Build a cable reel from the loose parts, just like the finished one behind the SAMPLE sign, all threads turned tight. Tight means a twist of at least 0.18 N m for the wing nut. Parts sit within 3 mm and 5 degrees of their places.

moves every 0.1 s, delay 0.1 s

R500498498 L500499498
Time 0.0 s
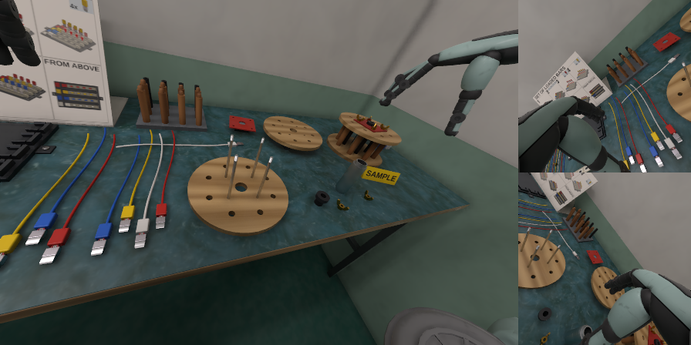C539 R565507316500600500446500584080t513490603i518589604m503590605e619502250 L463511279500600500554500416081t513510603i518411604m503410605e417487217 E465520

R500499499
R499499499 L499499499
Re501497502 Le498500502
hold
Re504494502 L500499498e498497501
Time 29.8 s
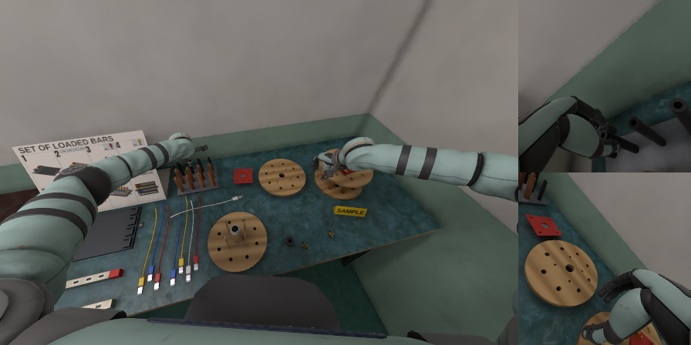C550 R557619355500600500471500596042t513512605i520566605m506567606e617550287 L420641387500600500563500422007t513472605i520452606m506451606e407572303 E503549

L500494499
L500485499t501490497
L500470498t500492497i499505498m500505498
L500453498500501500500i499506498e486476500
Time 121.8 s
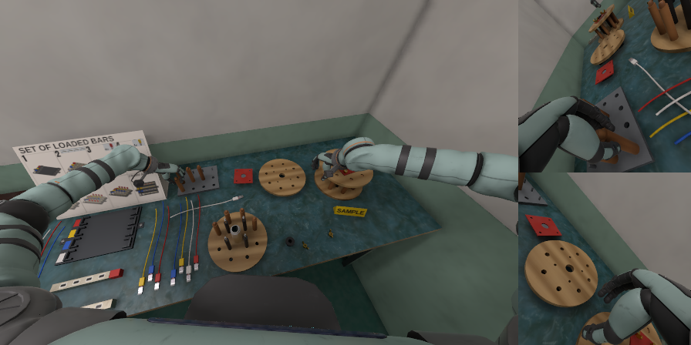C550 R557619355500600500471500596042t513512605i520566605m506567606e617550287 L414641361500600500414500448014t513474605i520448605m505447605e385573283 E503549

Lt501491498i500501499m500504499
Lt501492498
Lt501495499m500502500
L500494499t500495499i499502500m500503499
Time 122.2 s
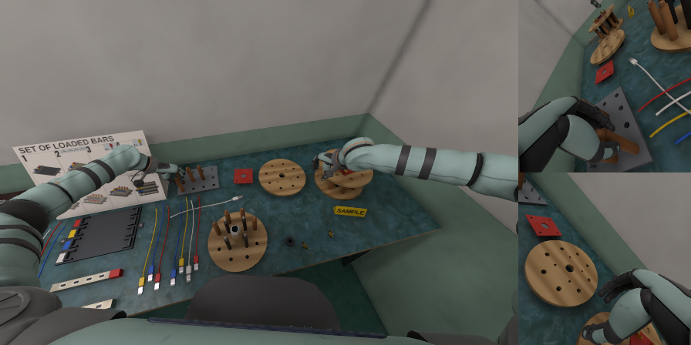C550 R557619355500600500471500596042t513512605i520566605m506567606e617550287 L414641361500600500414500448012t513473604i520449605m505447605e385573283 E503549

L500486499t500494499m500504499
L501472499i499503499
L501455498t500494498
L503444496500501500500t500493498m500505498
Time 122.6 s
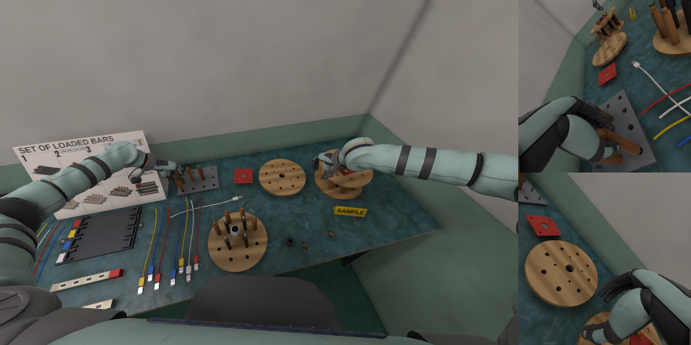C550 R557619355500600500471500596042t513512605i520566605m506567606e617550287 L415635361500600500414500448012t513472605i520448605m506447605e383570282 E503549

L507440494500503500500t500492497i500503499e489466496
L518449487500508500500t500491497i500504499
L533466477499514500500
L545481469499520499500m499505498
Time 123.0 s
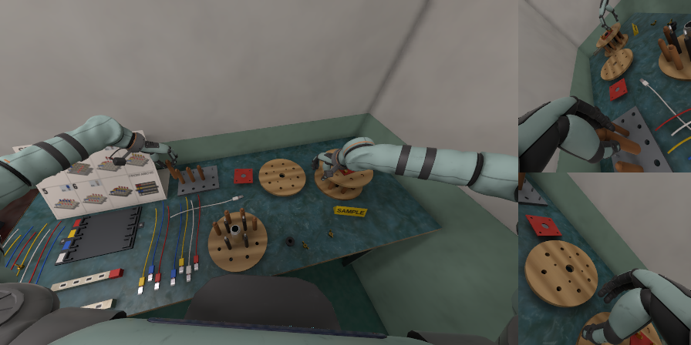C550 R557619355500600500471500596042t513512605i520566605m506567606e617550287 L418612358499600501412500453011t513472604i520449605m506448605e378556280 E503549

L550492465500523499500
L553497463500524500500
L554499462499524500500
L555499461499524499500
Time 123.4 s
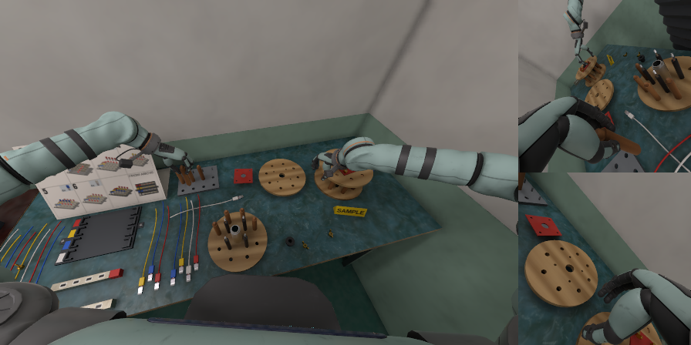C550 R557619355500600500471500596042t513512605i520566605m506567606e617550287 L439607344499600501401499483011t513472604i520449605m505448605e378555281 E503549

L555499462499524499500
L555499462499525499500
L554499462500524499500
L554499462500524500500e530509529
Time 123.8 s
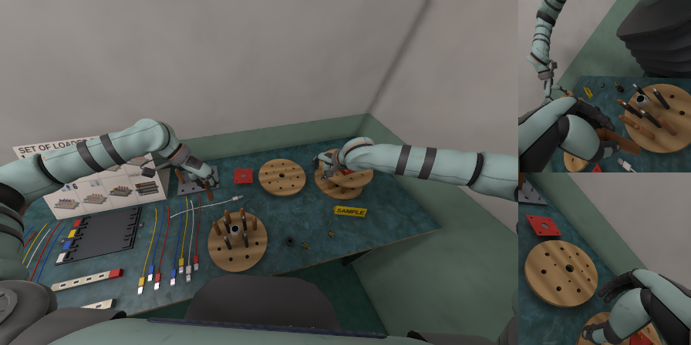C550 R557619355500600500471500596042t513512605i520566605m506567606e617550287 L463607328500600500402499520011t513472604i520449605m505448605e385560289 E503549

L554499462499524500500
L553502463499524499500
L550507464500523499500
L540519470500518500500
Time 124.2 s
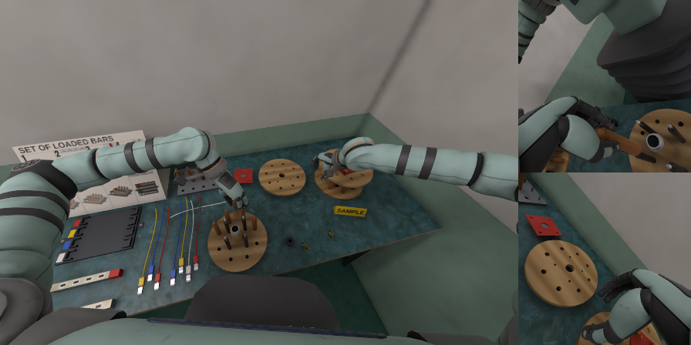C550 R557619355500600500471500596042t513512605i520566605m506567606e617550287 L486608312500600500415500553011t513472604i520449605m505448605e400564302 E503549

L526536480500511500500
L513547489500506499500
L503548496
L499540499
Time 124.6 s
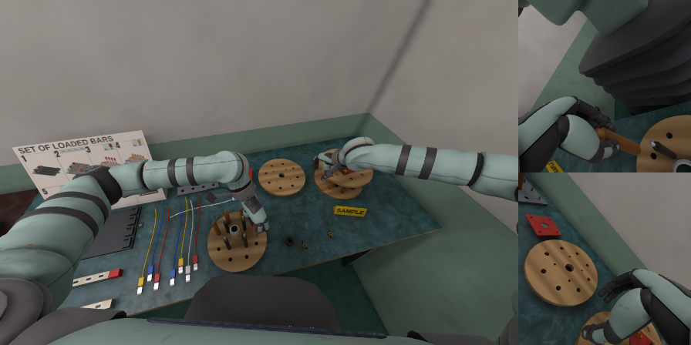C550 R557619355500600500471500596042t513512605i520566605m506567606e616550287 L498620303499600500427499568011t513472604i520449605m505448605e413575305 E503549

L498527499
L499514499
Lt500492498i499503499m500506497
hold
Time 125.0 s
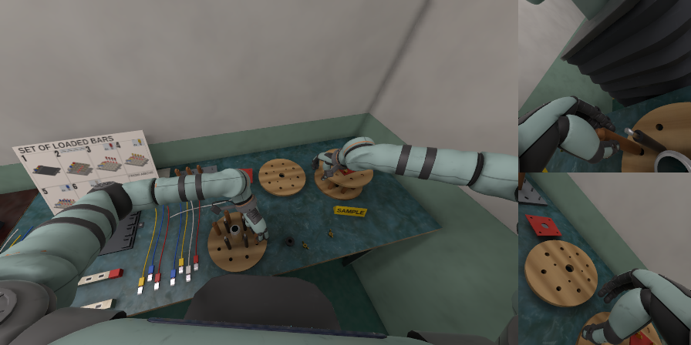C550 R557619355500600500471500596042t513512605i520566605m506567606e617550287 L499636303500600500428500569011t513472604i520449605m505448605e415583301 E503549

hold
hold
hold
hold
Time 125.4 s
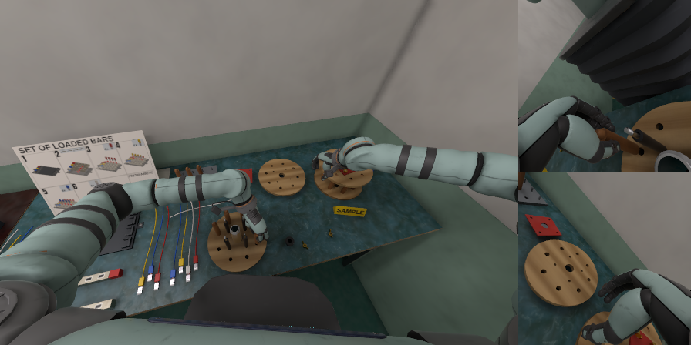C550 R557619355500600500471500596042t513512605i520566605m506567606e616550287 L499636303500600500428500569011t513472604i520449605m505448605e415584301 E503549

L498499499
hold
hold
hold
L499501499500500501500
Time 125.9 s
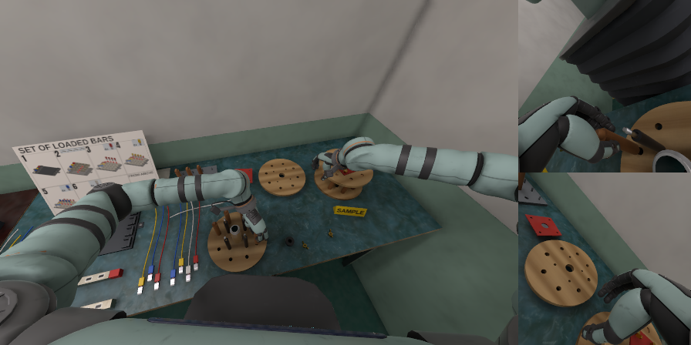C550 R557619355500600500471500596042t513512605i520566605m506567606e616550287 L498636303500600500428500569011t513472604i520449605m505448605e414584301 E503549

L499503499
L499505499500500501500
L499506499
L499506499
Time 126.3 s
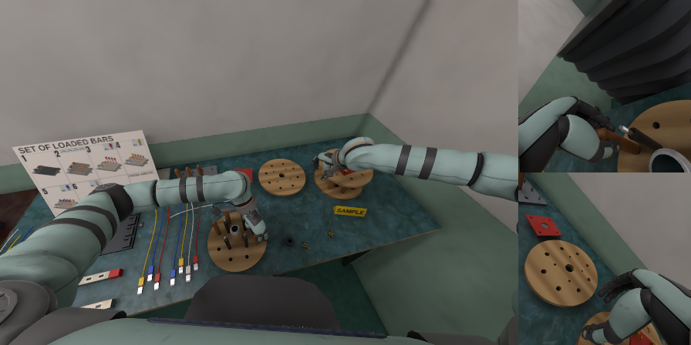C550 R557619355500600500471500596042t513512605i520566605m506567606e616550287 L498638303498600500428499569011t513472604i520449605m505448605e415584301 E503549

L499506499
hold
L499500499t499492497m500505498
hold
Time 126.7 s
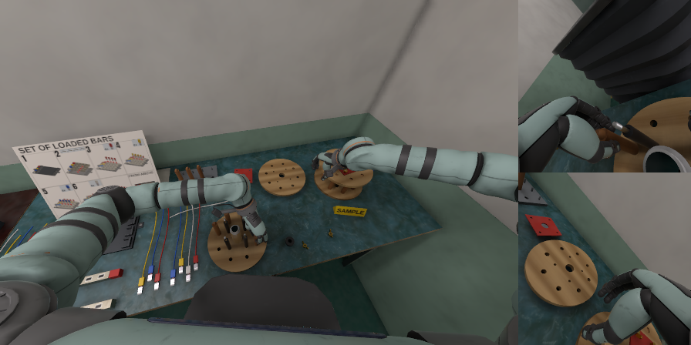C550 R557619355500600500471500596042t513512605i520566605m506567606e616550287 L498641303498600500428499569011t513472604i520449605m505448605e415586300 E503549

hold
Lt500496499i500501500m500503499
Lt501500500i500499500m500501500
Lt500501500m500499500
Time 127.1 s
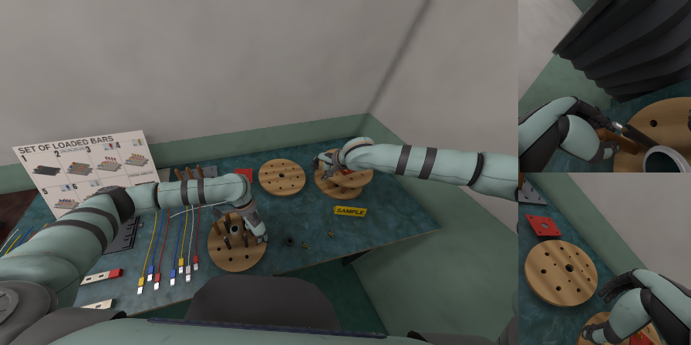C550 R557619355500600500471500596042t513512605i520566605m506567606e616550287 L498641303498600500428499569012t513473604i520449605m505448605e415586300 E503549

L499500499t500501500i500498500m500498500
Lt500502500i500497500m500497500
L500499499t500503500i500497500m500497500
Lt500506500i500495500m500494500
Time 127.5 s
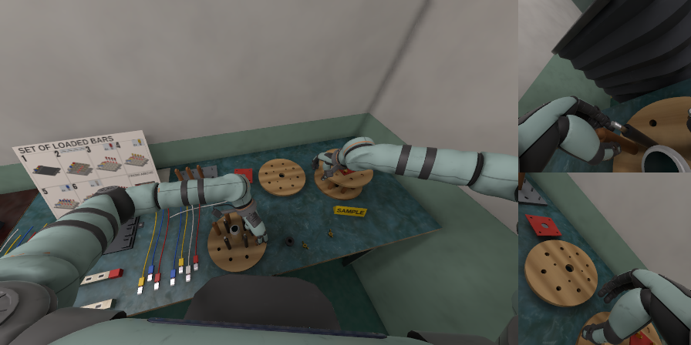C550 R557619355500600500471500596042t513512605i520566605m506567606e616550287 L498641303498600500428499569016t513475604i520447605m505446605e415586300 E503549

Li500495500m500496500
hold
hold
hold
L499498499
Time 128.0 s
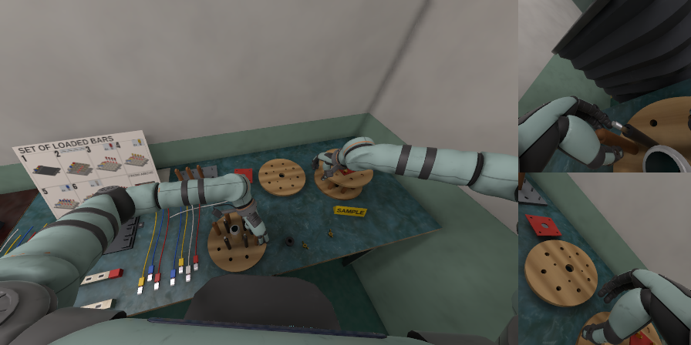C550 R557619355500600500471500596042t513512605i520566605m506567606e616550287 L498641303498600500428499569026t513480604i520441605m505441605e416586300 E503549

hold
L499497499
L499492499
L500485499
L499471499
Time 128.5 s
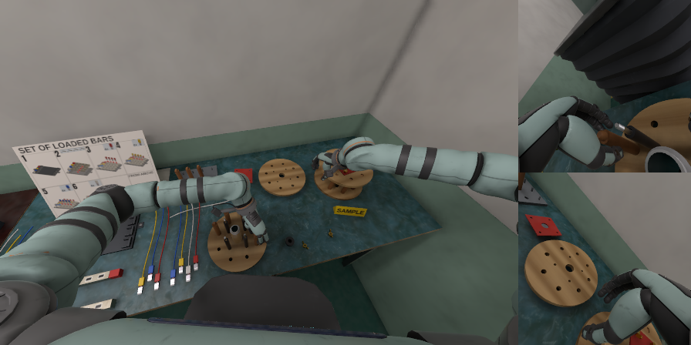C550 R557619355500600500471500596042t513512605i520566605m506567606e616550287 L498639303498600500428499569026t513480604i520441605m505441605e415585301 E503549

L499454500
L493449507500495500500
L484455517499487500500
L473469529499478499500
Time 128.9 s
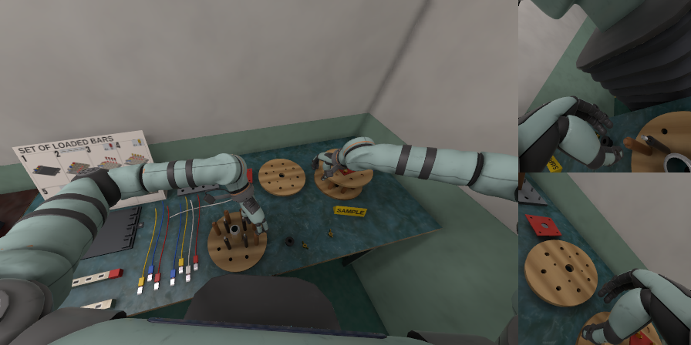C550 R557619355500600500471500596042t513512605i520566605m506567606e616550287 L496620306498600501424498565026t513480604i520441605m505441605e412574305 E503549

L463486540500471499500
L458498545500468500500
L457501547500466500500
L458502548501466500500
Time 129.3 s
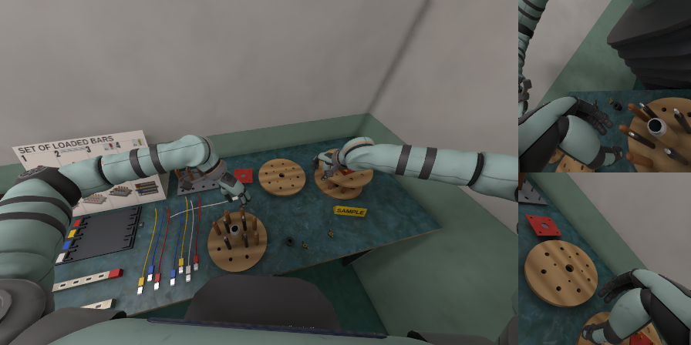C550 R557619355500600500471500596042t513512605i520566605m506567606e617550287 L483615321499600499405500532026t513480604i520441605m505441605e397567299 E503549

L458502548501466500500
L458502547501465500500
L458502547501466500500
L458502547501466501500
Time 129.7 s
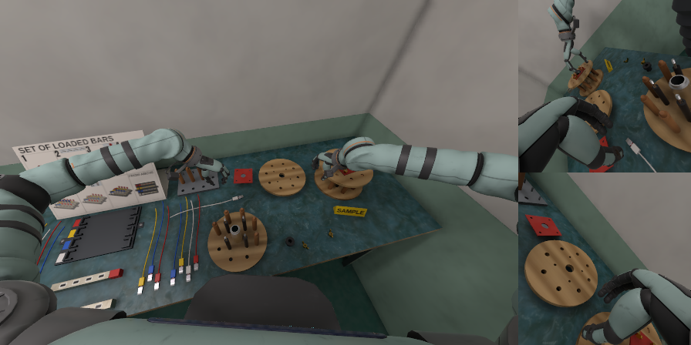C550 R557619355500600500471500596042t513512605i520566605m506567606e617550287 L462616345500600499403500474026t513480604i520441605m505441605e388564291 E503549

L458502547501465501500
L459502547501466500500
L459503548501466500500
L465508541501470501500
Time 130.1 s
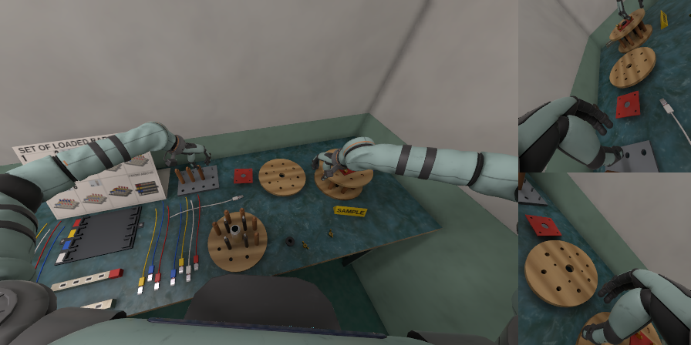C550 R557619355500600500471500596042t513512605i520566605m506567606e617550287 L444618366501600499429500430026t513480604i520441605m505441605e387562290 E503549

L474516529501478501500
L485520517502487501500
L495521506501494501500
L499516500
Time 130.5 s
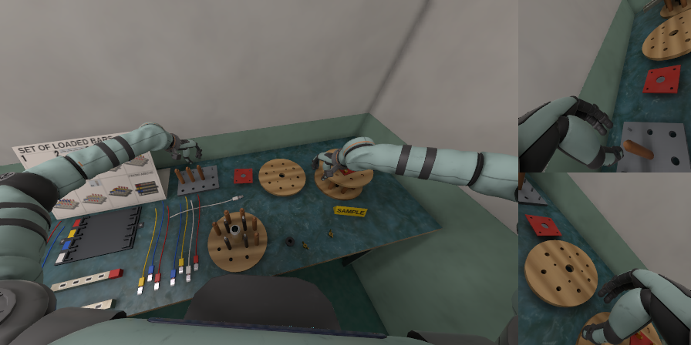C550 R557619355500600500471500596042t513512605i520566605m506567606e617550287 L433625377500600500452500413026t513480604i520441605m505441605e390565293 E503549

hold
L501500499
hold
hold
